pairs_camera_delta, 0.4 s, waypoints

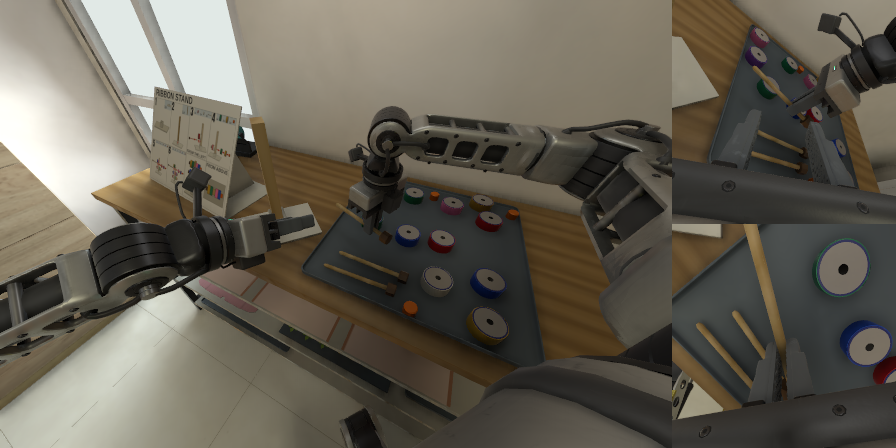R 77 6 492, -2 70 72, 74 -47 48, 7. L -68 -2 384, 66 -19 73, 73 -5 -68, 46. Base. Head -23 42. Camera 415, 0 -74 -67

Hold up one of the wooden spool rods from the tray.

R: position x=-35 y=-31 z=-19 rotation rx=+4.0 ry=+15.6 rz=+20.9 grip=-7 | base forward=+0 left=+0 turn_left=+0.0
